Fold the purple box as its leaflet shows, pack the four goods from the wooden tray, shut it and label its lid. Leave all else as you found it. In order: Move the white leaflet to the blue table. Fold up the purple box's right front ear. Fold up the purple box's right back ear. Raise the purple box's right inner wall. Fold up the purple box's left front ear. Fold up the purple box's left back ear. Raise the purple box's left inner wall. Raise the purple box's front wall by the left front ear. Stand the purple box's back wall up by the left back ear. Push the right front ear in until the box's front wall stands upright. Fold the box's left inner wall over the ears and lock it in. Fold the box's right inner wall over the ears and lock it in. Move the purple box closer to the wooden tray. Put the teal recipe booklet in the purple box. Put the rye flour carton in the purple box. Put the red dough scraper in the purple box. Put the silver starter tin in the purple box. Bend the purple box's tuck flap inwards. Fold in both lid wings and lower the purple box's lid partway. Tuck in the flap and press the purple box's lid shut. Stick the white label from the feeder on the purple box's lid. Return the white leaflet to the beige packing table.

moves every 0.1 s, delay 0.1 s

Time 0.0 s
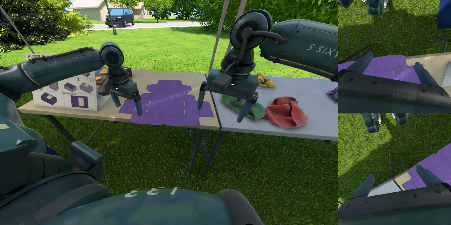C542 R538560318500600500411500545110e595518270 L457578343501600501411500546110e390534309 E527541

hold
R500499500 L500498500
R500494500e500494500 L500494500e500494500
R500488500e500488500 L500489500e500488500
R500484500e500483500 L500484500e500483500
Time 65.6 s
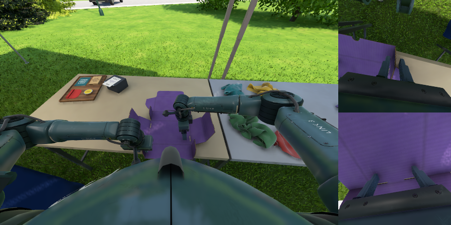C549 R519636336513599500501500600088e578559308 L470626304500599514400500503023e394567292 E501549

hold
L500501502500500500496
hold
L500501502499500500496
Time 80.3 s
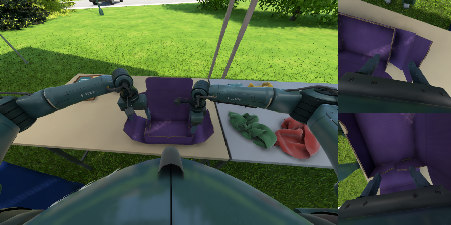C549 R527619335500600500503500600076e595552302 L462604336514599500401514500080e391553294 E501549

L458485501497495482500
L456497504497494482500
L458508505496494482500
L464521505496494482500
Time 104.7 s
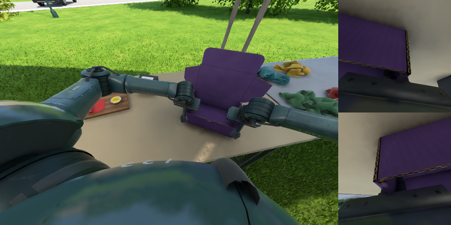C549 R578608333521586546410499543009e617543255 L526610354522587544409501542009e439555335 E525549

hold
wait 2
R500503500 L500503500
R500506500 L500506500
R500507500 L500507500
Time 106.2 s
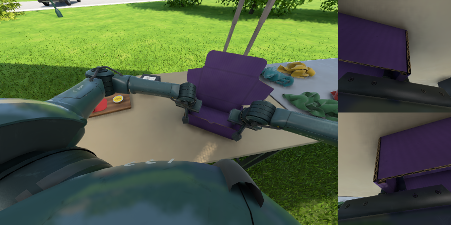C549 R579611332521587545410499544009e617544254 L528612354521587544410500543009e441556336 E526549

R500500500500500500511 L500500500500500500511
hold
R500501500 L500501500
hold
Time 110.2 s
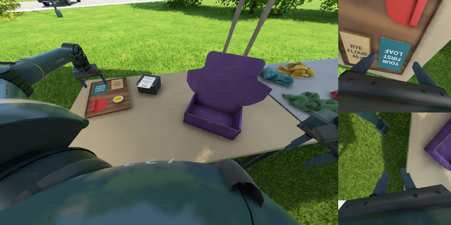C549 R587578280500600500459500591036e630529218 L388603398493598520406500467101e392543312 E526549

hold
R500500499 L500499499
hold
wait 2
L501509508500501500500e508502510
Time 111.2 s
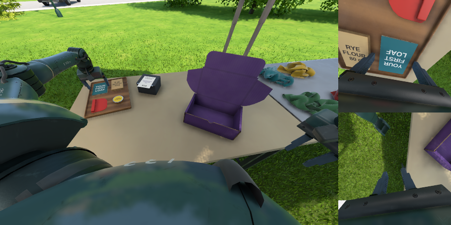C549 R587578280500600500459500591036e630529218 L389610402493598520405500469101e396544316 E526549

L500511500
L500506500
hold
hold
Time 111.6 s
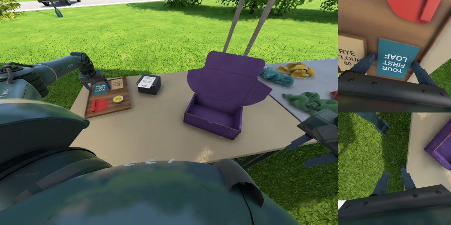C549 R587578280500600500459500591036e630529218 L388614402493598520405500469101e397546317 E526549

hold
L500500500500500500497
hold
L500500500500500500497
L500500500500500500497
L500500500500500500497
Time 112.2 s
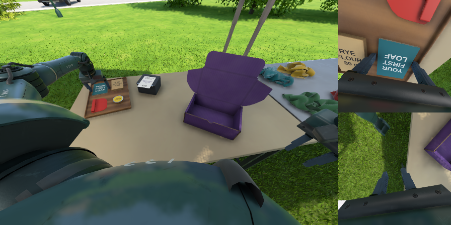C549 R587578280500600500459500591036e630529218 L389613402493598520405500469096e397546317 E526549

L500500500500500500497
L500500500500500500497
L500500500500500500497
L500500500500500500497
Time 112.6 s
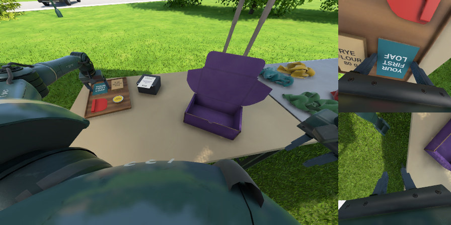C549 R587578280500600500459500591036e630529218 L389613402493598520405500469090e397546317 E526549

hold
hold
hold
L501484500
L503468499
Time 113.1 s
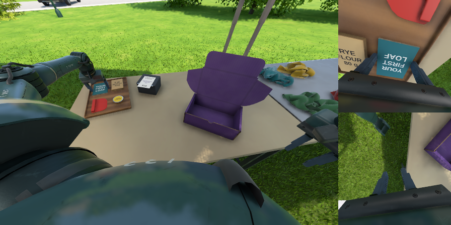C549 R587578280500600500459500591036e630529218 L389613402493598520405499469090e396545317 E526549

L512461495500502499500
L524462491500504499500
L536468487500506500500
L545476484500507500500
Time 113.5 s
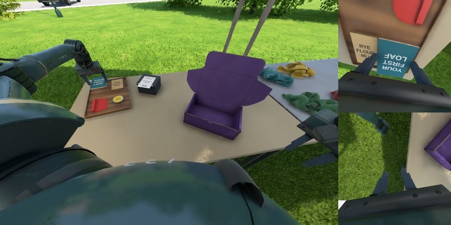C549 R587578280500600500459500591036e630529218 L394598400494598520404500472090e393541313 E526549

L551486482500507500500
L553495480499507500500
L554499478499508500500
L555500478499508499500
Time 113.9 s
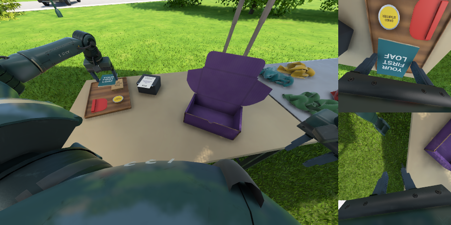C549 R587578280500600500459500591036e630529218 L415591392495598521402499482090e390539310 E526549

L556500478499507499500
L556500478500507499500
L556500478500508499500e510499512
L555500478499508500500
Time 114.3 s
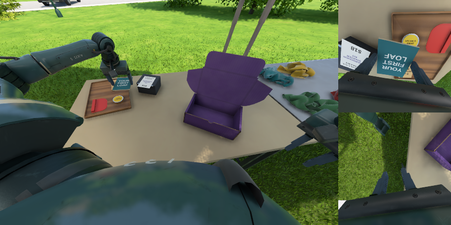C549 R587578280500600500459500591036e630529218 L440590382498598521400500494090e392540312 E526549

L555499478499507500500
L555500478500507499500
L555500478500508499500
L555499478500508500500
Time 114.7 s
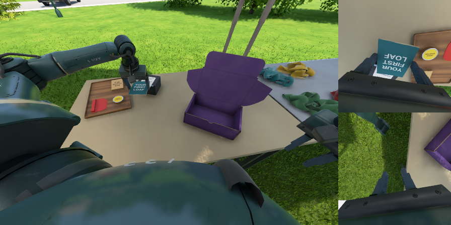C549 R587578280500600500459500591036e630529218 L464590372501598521400500505090e399541320 E526549

L555499478499507500500
L555499478499507500500e537501522
L555499477500507500500e538501520
L555499477500508499500e541501518
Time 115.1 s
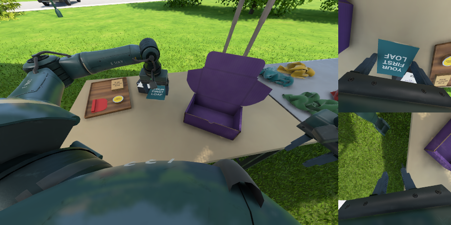C549 R587578280500600500459500591036e630530218 L488590362503598520401499516090e414543330 E526549

L554500478500508499500
L554499479500507500500
L555499478500507500500
L555499477500507499500
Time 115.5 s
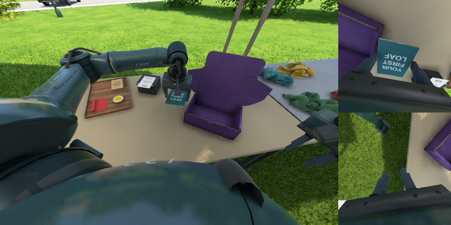C549 R587578280500600500459500591036e630529218 L515589350505598520404499529090e440543338 E526549

L554500478500508499500
L553501479500508500500
L554502479500507500500
R500500500 L552503480500507499500
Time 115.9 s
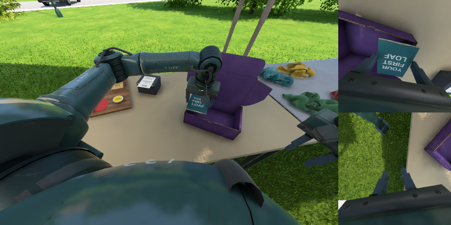C549 R587578280500600500459500591036e630529218 L536590342507598519408499538090e457544338 E526549

L532502488
L510500497
L500500501
hold
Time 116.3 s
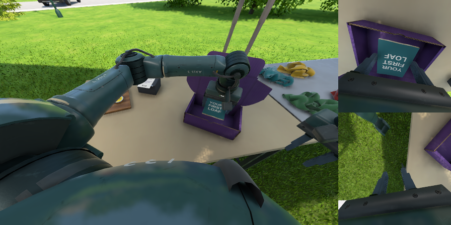C549 R587578280500600500459500591036e630529218 L551590336509598519410500544090e471544336 E526549

hold
hold
hold
L499500500
hold
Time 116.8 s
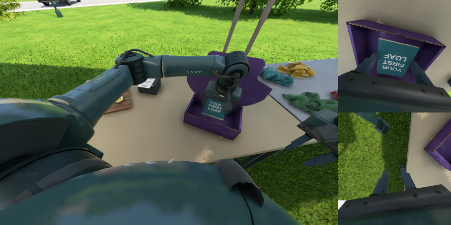C549 R587578280500600500459500591036e630529218 L550590336509598519410500544090e471544336 E526549

hold
hold
L501515503
L502530505
L502535504
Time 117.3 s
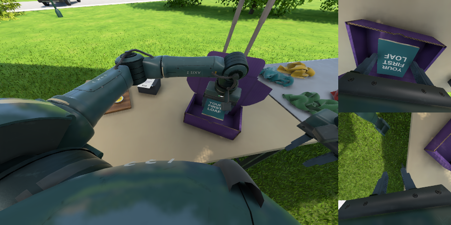C549 R587578280500600500459500591036e630529218 L550593337509598519410500544090e470545336 E526549

L502533503
L501530502
L500527501
L499520501
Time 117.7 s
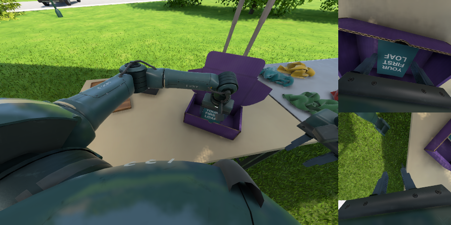C549 R587578280500600500459500591036e630529218 L551608338509598519410500544090e471552334 E526549

L499513500500499500512
L500506500
hold
hold
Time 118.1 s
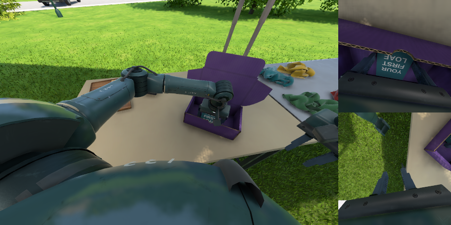C549 R587578280500600500459500591036e630529218 L551614338509598519410500543102e471555334 E526549

hold
hold
L499479499
L499457498
L499448497
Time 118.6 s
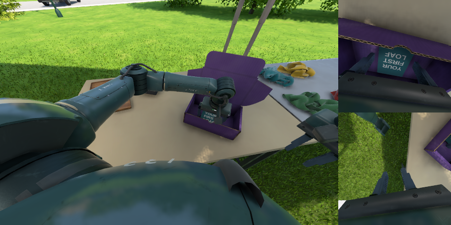C549 R587578280500600500459500591036e630529218 L551608338509598519410500543102e471553334 E526549

L496453499500500500489
L483467507500498501500
L469481514500496501500
L458492521500494500500
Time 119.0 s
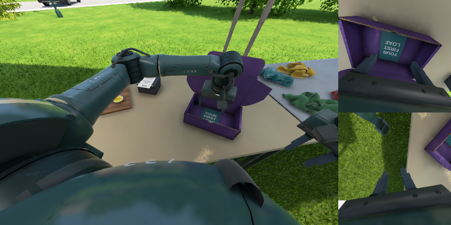C549 R587578280500600500459500591036e630529218 L545590340508598520409499541091e468543336 E526549

L452498524500493500500
L450500524499492500500e453505501
L450500524499492500500
L451501525500493500500
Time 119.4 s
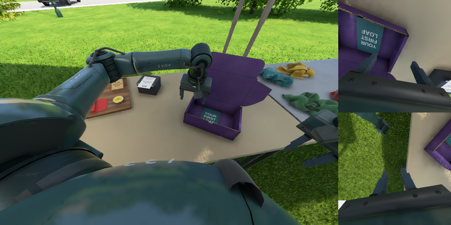C549 R587579280500600500459500591036e630530218 L525590350507598520405500531091e448544338 E526549

L451501525500493500500
L451499525500493501500
L450499525500493501500
L451500525500493500500
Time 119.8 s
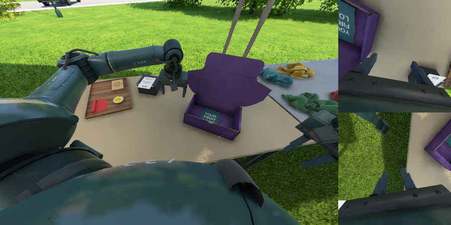C549 R587579280500600500459500591036e630530218 L503590361504598520402500520091e429544335 E526549

L451500526501492500500
L452499527501492501500
L452498527500493501500
L451498527500493500500
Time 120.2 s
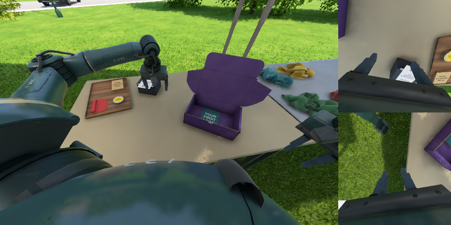C549 R587579280500600500459500591036e630530218 L481590373502598521400500509091e414543329 E526549

L451499526500493500500
L452499526500493500500
L451499527500492500500
L451499526501492501500
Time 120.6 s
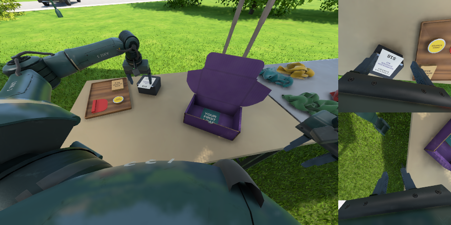C549 R587579280500600500459500591036e630530218 L460589385500598521400500498091e404542324 E526549

L451499526501493501500
L452498526500493500500
L452498526500492500500
L452499526501493501500
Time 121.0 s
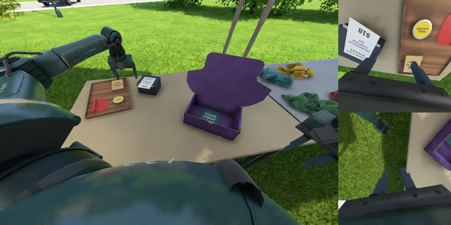C549 R587579280500600500459500591036e630530218 L438589397498598520401500487091e401541321 E526549

L453501526501493501500
L458507523500493500500
L465515519500493500500
L477531514501493501500
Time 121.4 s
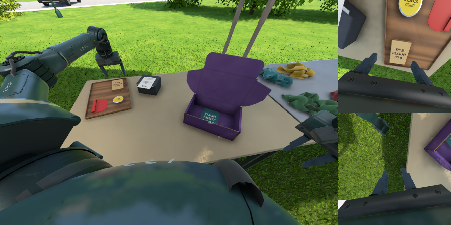C549 R587579280500600500459500591036e630530218 L417592408495598520403501475091e404542324 E526549

L486542508501493501500
L494530504
hold
L501500500500499500500
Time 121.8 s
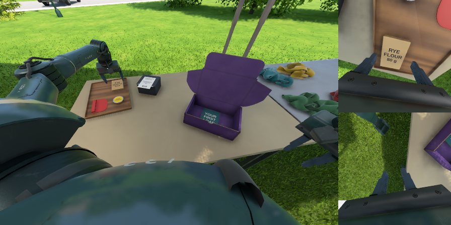C549 R587579280500600500459500591036e630530218 L413604411494598520405500469091e407546325 E526549

hold
hold
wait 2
L501499500
hold
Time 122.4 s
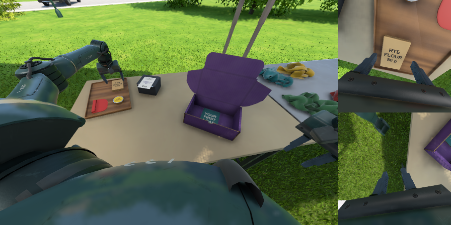C549 R587579280500600500459500591036e630530218 L413604411493598520405500468091e407546325 E526549

hold
hold
L499506505500501500497
L498512509
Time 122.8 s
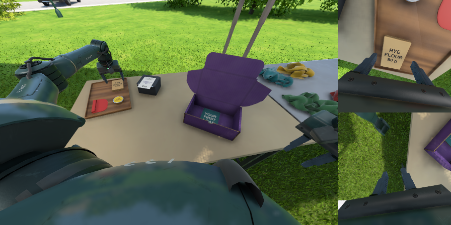C549 R587579280500600500459500591036e630530218 L413604411493598520405500468091e407546325 E526549

L499516507
L500516502
L500514500
L500511500
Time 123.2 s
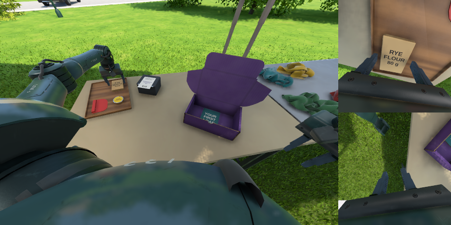C549 R587579280500600500459500591036e630530218 L413610413494598520405500469088e412548328 E526549

L500506500
hold
hold
L500500500500500500497
hold
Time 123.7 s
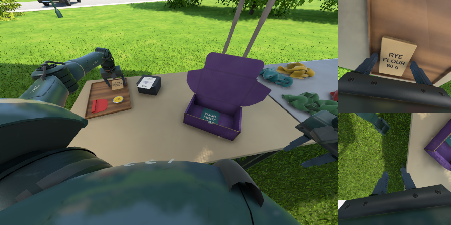C549 R587579280500600500459500591036e630530218 L413613413494598520405500469088e412549328 E526549

hold
L500500500500500500497
hold
L500500500500500500497
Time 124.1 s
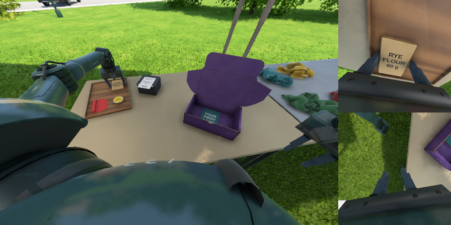C549 R587579280500600500459500591036e630530218 L413613413494598520405500469082e412549328 E526549

hold
L500500500500500500497
hold
L500500500500500500497
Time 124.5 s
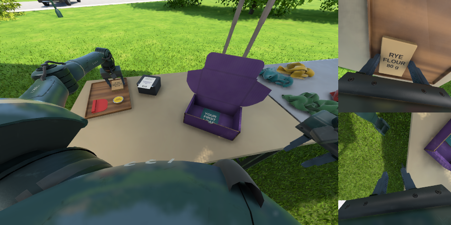C549 R587579280500600500459500591036e630530218 L413613413494598520405500469075e412549328 E526549

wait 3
L500500500500500500497
hold
hold
L500484500
L500468500
L501461499
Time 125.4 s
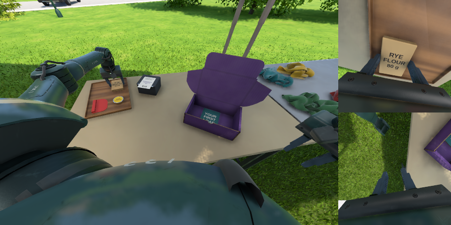C549 R587579280500600500459500591036e630530218 L413610413494598520405500469074e412548327 E526549

L504462498
L514461493500503500500
L525462486500506500500
L534475480500507500500
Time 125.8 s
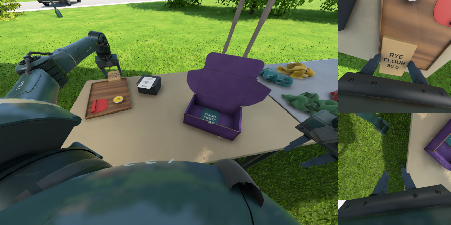C549 R587579280500600500459500591036e630530218 L416593412494598520404500470074e408542326 E526549

L540490477500507500500
L545500475500508500500
L548503473499508500500
L551503472499508499500
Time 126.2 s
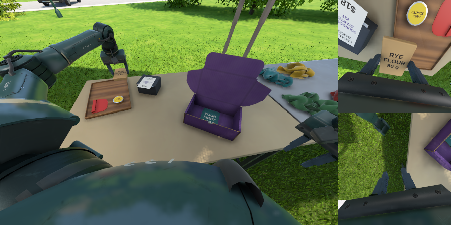C549 R587579280500600500459500591036e630530218 L432586402495598521402499481074e402541322 E526549

L551503472500508499500
L550503471500508499500
L550503471499508500500
L551503472499508500500
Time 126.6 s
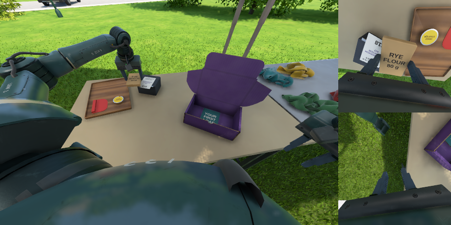C549 R587579280500600500459500591036e630530218 L454588389498598522400500493074e403542323 E526549

L551503472499508499500
L549503472499507499500e519501512
L549503472500507500500
L550502472500508500500
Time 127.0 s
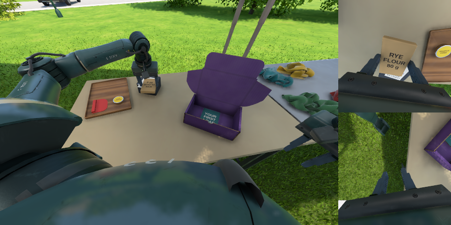C549 R587579280500600500459500591036e630530218 L476589376501598521400500505074e410544327 E526549

L550502472500508500500
L550502473500508500500
L551501474499508500500
L552500475499508499500
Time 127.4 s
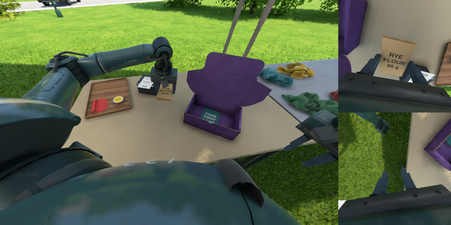C549 R587579280500600500459500591036e630530218 L498590364503598521401499517074e424545334 E526549

L552500476500507499500
L551500476500507500500
L551500476500508500500
L551500477500508500500
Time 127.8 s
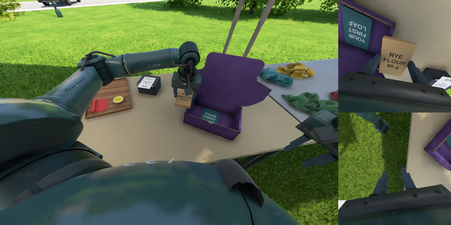C549 R587579280500600500459500591036e630530218 L524590351506598520405499530074e449546338 E526549

L551501478500508499500
L553503479500508499500
L550504481500507500500
L531502488500504500500
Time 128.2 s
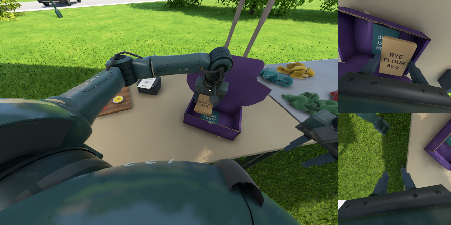C549 R587579280500600500459500591036e630530218 L544591343508598519408500540074e465546337 E526549

hold
hold
hold
hold
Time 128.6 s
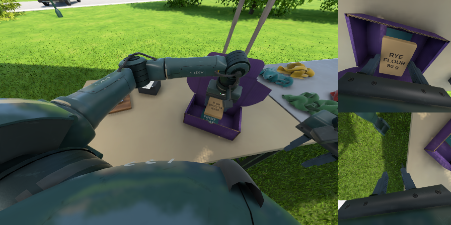C549 R587579280500600500459500591036e630530218 L552591339508598519410499543074e473546335 E526549

hold
hold
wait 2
L500513502
L501526503
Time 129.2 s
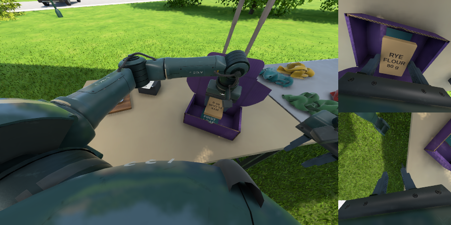C549 R587579280500600500459500591036e630530218 L552592340509598519410500543074e472546335 E526549

L501530503
L501527502
L500525501501501500500
L500523501
